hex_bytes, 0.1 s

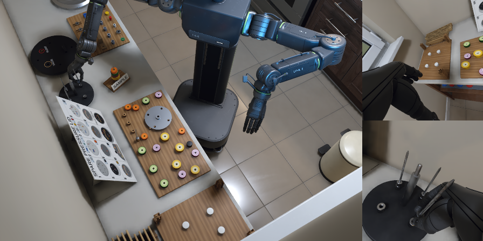R -487 1451 991, 10 96 -27, -94 0 -34, 7, tips 13 28 104, 20 46 105, 5 48 105, -9 36 47, -18 35 43. L 291 1199 642, 0 100 0, 34 0 94, 81, tips 13 10 103, 18 -89 104, 3 -90 105, -11 -90 102, -24 -88 86. Base. Camera 1515, 2 88 47, 100 -2 0

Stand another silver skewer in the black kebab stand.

7F67FB80A800800800FFF800800800800800800800800800800800800800800800800800800800800800000800800800800800800800800800800800800800800800800800800
